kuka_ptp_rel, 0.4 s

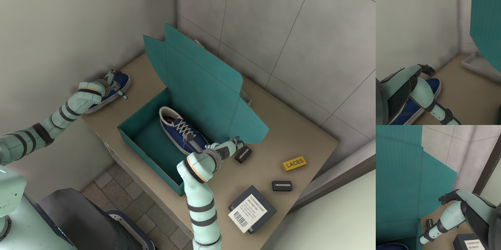R joints 49 39 -14 117 59 -115 122, 587 -208 259, 45 38 -81, 78 -61 14, 81, tips 13 -10 103, 18 89 104, 3 90 105. L joints 35 27 -9 114 37 -118 127, 577 271 154, 51 -24 -83, -50 -86 -6, 81, tips 13 24 95, 18 -103 96, 3 -104 97. Torso joints 233. Base. Camera 252 -346 990, 37 31 -87, 65 -76 1

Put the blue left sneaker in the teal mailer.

R: PTP_REL {A1 -0.20, A2 -0.03, A3 -0.14, A4 -0.12, A5 -0.30, A6 0.37, A7 -0.16}
L: PTP_REL {A1 -1.78, A2 -1.57, A3 8.04, A4 -4.63, A5 -0.97, A6 -9.22, A7 6.29}
SET_torso({t1 1.3})
